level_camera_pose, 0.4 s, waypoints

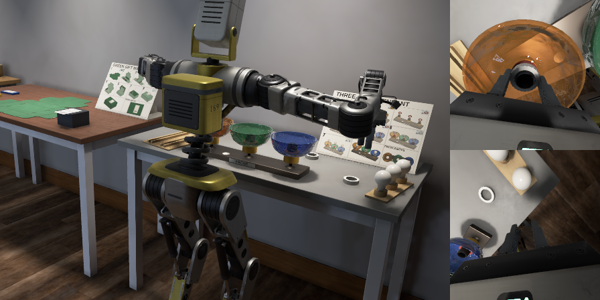R 477 401 1394, 0 100 0, 34 0 -94, 28. L -28 487 1822, 0 100 0, 25 0 -97, 55. Base. Camera 599, 1 30 95, 100 -5 0
R619600599500600500534500406028 L493622705500600500525500403055 B500500500

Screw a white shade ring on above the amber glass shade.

L493622706500600500524500403066
